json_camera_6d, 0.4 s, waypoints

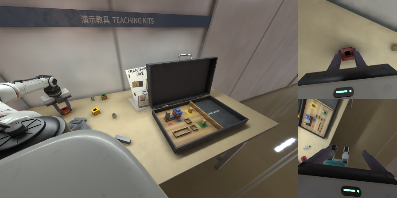R 341 11 86, 0 81 58, 66 44 -61, 128. L -591 85 705, -20 70 69, 60 -47 65, 44. Base. Head 49 36. Camera 1294, 0 -81 -58
{"right": {"position": [0.341, 0.011, 0.086], "rotation": [0.752, -0.384, 0.536, 0.659, 0.438, -0.611], "gripper": 0.128}, "left": {"position": [-0.591, 0.085, 0.705], "rotation": [-0.775, -0.541, 0.327, 0.601, -0.470, 0.647], "gripper": 0.044}, "base": [0.000, 0.000, 0.000], "head": [0.852, 0.620]}

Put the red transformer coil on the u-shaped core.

{"right": {"position": [0.341, 0.012, 0.086], "rotation": [0.752, -0.384, 0.536, 0.659, 0.438, -0.611], "gripper": 0.128}, "left": {"position": [-0.585, 0.060, 0.683], "rotation": [-0.775, -0.541, 0.327, 0.601, -0.470, 0.647], "gripper": 0.038}, "base": [0.000, 0.000, 0.000], "head": [0.851, 0.620]}
